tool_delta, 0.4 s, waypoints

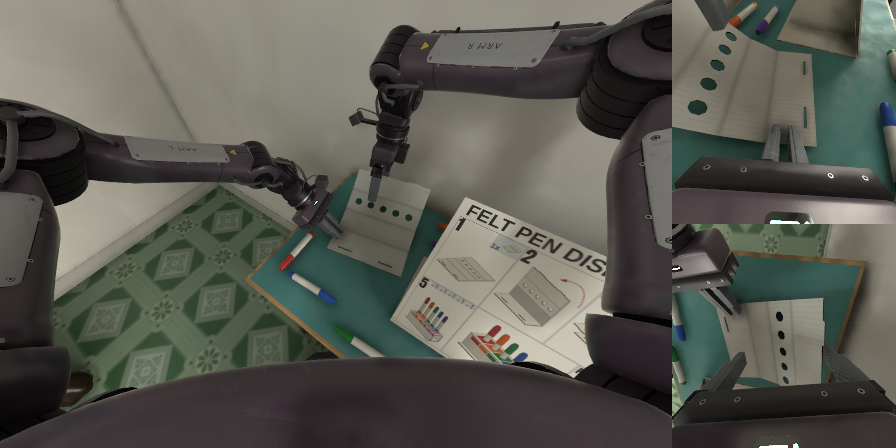R 113 420 434, -6 99 -14, 40 15 90, 110. L 4 516 347, 65 71 -28, -40 0 -92, 10. Base. Camera 534, 0 81 59, 100 0 0

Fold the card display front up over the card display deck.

R501486496510500499460 L492500508500498499500 B500500500
